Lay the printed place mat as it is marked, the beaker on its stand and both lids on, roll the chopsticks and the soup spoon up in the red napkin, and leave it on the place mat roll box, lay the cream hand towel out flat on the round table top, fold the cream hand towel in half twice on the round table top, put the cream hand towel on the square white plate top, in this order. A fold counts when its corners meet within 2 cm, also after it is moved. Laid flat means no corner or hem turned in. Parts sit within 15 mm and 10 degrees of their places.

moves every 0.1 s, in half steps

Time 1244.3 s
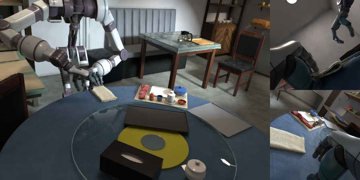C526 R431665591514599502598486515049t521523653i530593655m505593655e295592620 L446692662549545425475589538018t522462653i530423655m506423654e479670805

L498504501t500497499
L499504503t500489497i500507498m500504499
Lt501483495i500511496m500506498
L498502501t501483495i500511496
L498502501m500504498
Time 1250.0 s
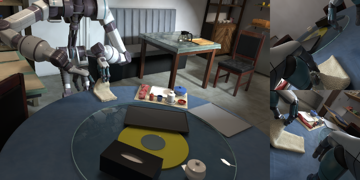C526 R431665591514599502598486515049t521523653i530593655m505593655e295592620 L458671644515596478449527582001t519454653i530432653m506433653e488668772

L515494476514502510500
L515496476514502510500
L515498476515500509500
L514498477515500509500
L512502478513502508500
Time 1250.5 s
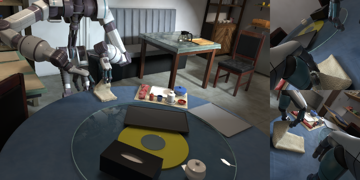C526 R431665591514599502598486515049t521523653i530593655m505593655e295592620 L461671638506599491448510585001t519455653i530433653m506433653e488667762

L514506477513502508500e507490467
L515508479513500508500e507490467
L514506477512500507500
L512508478512500507500
L512506478512500507500i499510497
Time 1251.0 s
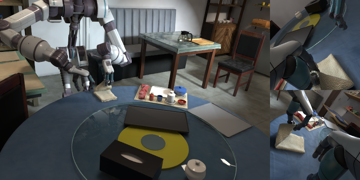C526 R431665591514599502598486515049t521523653i530593655m505593655e295592620 L465673633499600502448498585001t519455653i530433653m506433653e489664754

L513506480512502507500
L511508481512502507500t504481494
L512510482509500506500m500504498
L511510483508500505500
L509510485507500503500t504480493i500510496
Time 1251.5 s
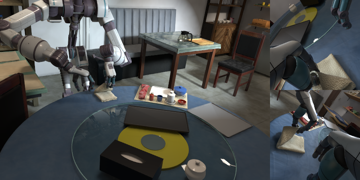C526 R431665591514599502598486515049t521523653i530593655m505593655e295592620 L467675629494599511449488585001t519455653i530433654m506434653e489663747

L509510485507500503500
L509512485508500505500
L509512485506502506500
L509512485506502506500
L507512486507500503500
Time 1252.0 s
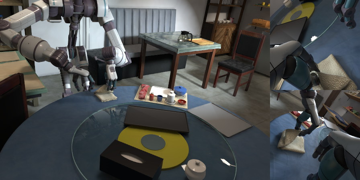C526 R431665591514599502598486515049t521523653i530593655m505593655e295592620 L469678625490598517451481585001t520455653i531434654m506434653e488661742

L507510486507500503500
L507512488
L506512491504500502500
L506512494
L505510492503500501500
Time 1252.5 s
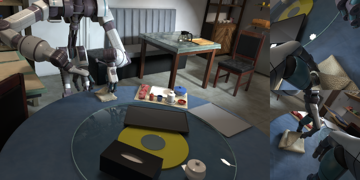C526 R431665591514599502598486515049t521523653i530593655m505593655e295592620 L471681623488597520451477584001t519455653i531434654m506434653e488660739

L505512492503500501500
L503512491
L505510492501500502500
L504508495
L502504496501500502500
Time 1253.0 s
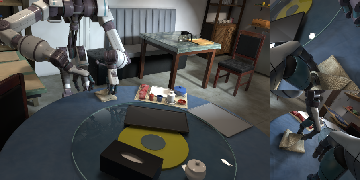C526 R431665591514599502598486515049t521523653i530593655m505593655e295592620 L472683621488597522451475583001t519455653i531434654m506434653e487660738

hold
hold
L500500500
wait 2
L501498502
L499496503
L496492505499500498500
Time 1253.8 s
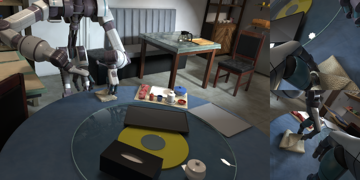C526 R431665591514599502598486515049t521523653i530593655m505593655e295592620 L472683621487597522451474583001t519455653i531434654m506434653e487660738

L494488509496500498500
L495484510496500498500
L495484510496500498500
L494484509496500498500
L493486512495500496500
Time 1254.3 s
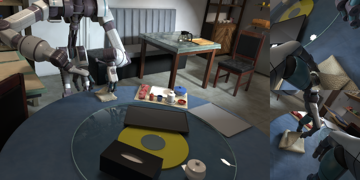C526 R431665591514599502598486515049t521523653i530593655m505593655e295592620 L471680623489598519451478584001t519455653i531434654m506434653e488660740

L493484514495500496500e510500515
L491486515493500497500
L489484517492500495500
L488486518492500495500
L489486519491498494500
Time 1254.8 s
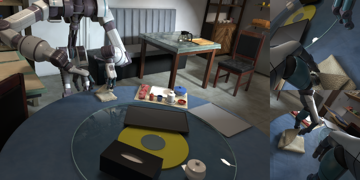C526 R431665591514599502598486515049t521523653i530593655m505593655e295592620 L468675627493599512450486585001t520455653i531433654m506434653e489661744

L489486519491498494500
L489486519490500495500
L490486518490500495500
L489490519488500493500
L487492520488498493500
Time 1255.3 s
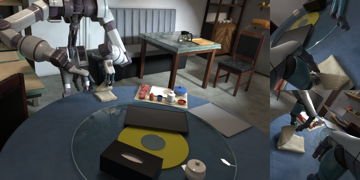C526 R431665591514599502598486515049t521523653i530593655m505593655e295592620 L466672631498600503449496586001t519455653i531433654m506434653e489663751

L485492521487498492500
L486492523487500492500
L488492522486500490500
L488490522485500491500
L486492523485500491500
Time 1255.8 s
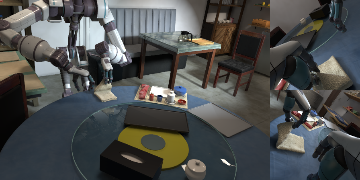C526 R431665591514599502598486515049t521523653i530593655m505593655e295592620 L463670636505600492448509585001t519454653i531433654m506433653e489666760

L486494523485498491500e504504536
L486496523485498491500
L485498521485500491500
L486500523483500489500
L485502524483500489500
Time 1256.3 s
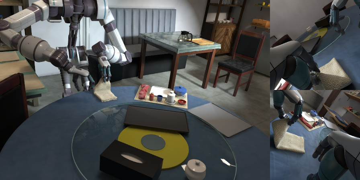C526 R431665591514599502598486515049t521523653i530593655m505593655e295592620 L459669641514596477450527582001t519454653i531432654m506433653e489667769

L485502524483498489500
L486502523482498488500
L485504524482500488500
L485502524481500489500
L485504524482500490500
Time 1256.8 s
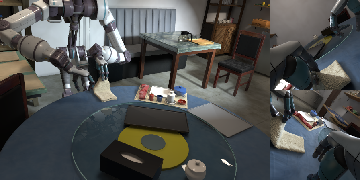C526 R431665591514599502598486515049t521523653i530593655m505593655e295592620 L456669647524590463453544576001t519454653i531432654m506433654e487669781

L486506523482498490500e495502544
L487510520482498488500
L489512519481500486500
L489514519480500487500
L489514519480500487500
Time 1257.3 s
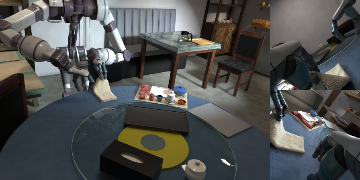C526 R431665591514599502598486515049t521523653i530593655m505593655e295592620 L453670651532581451457559569001t519453653i531432654m506432654e485670792

L487514520481500489500
L489512519481500489500
L489514517481498489500e493498529
L488514515482498488500e495498522
L492510513486500490500e497500517
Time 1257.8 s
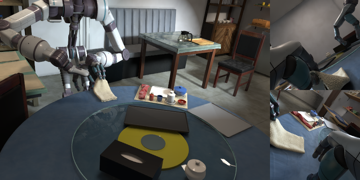C526 R431665591514599502598486515049t521523653i530593655m505593655e295592620 L450673656541566437464575556001t519453652i531431654m506432654e483669801

L494508509491500494500e497500514
hold
R500498500
L500502500500500500500
hold
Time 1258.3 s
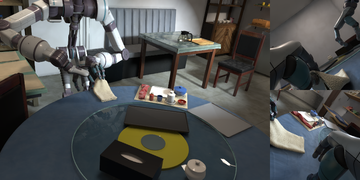C526 R431665591514599502598486515049t521523653i530593655m505593655e295592621 L450674657543562435466578553001t519453652i531431654m506432654e482670802

hold
hold
L499502503497500502500
L499504506495500503500
L498510508491500508500
L498512511486498512500
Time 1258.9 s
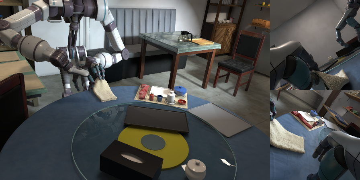C526 R431665591514599502598486515049t521523653i530593655m505593655e295592621 L449675657541561432464579550001t519453652i531431654m506432654e482669804

L496514512483498514500
L496514512483498514500
L496516512484500515500
L496516512484498515500
L494516513483498514500
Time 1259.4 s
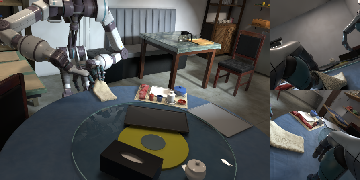C526 R431665591514599502598486515049t521523653i530593655m505593655e295592621 L448678660534555424452580536001t519453652i531431654m506432654e479669809

L494516513484498513500
L496516512487498509500
L495514508489498505500e498502501
L494518506491498501500
L496518505494498499500
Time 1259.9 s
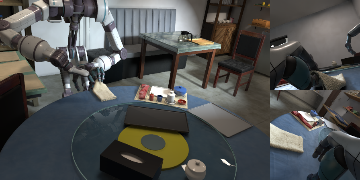C526 R431665591514599502598486515049t521523653i530593655m505593655e295592620 L447682663532548419447580527001t519453652i531431654m506432654e478670810

L494516506496498498500
L494516506496498498500
L494516506496498498500
L496518505495498496500
L496518505497498495500
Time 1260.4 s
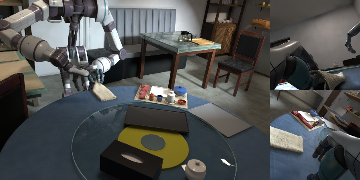C526 R431665591514599502598486515049t521523653i530593655m505593655e295592620 L446686664535544417449583523001t519453652i531431654m506432654e475671811

L498516504500498493500
L497514502506498487500
L496512501510500482500
L497510499514500477500
L497510499515500476500
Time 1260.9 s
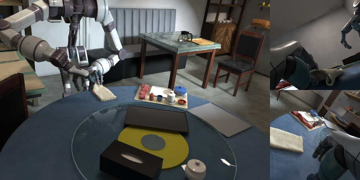C526 R431665591514599502598486515049t521523653i530593655m505593655e295592620 L445690665542545421461588529001t519453652i531431654m506432654e475671810

L496510498515500476500
L496510498515500479500
L497506499511500483500
L497504499508500490500
L498502501504502495500
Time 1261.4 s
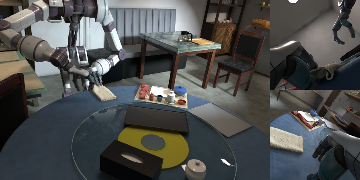C526 R431665591514599502598486515049t521523653i530593655m505593655e295592620 L445692664549545425474589537001t520453652i531431654m506432654e474671810

L500500500
Le507498496
hold
hold
L502498499t503484495i499511496m500505498
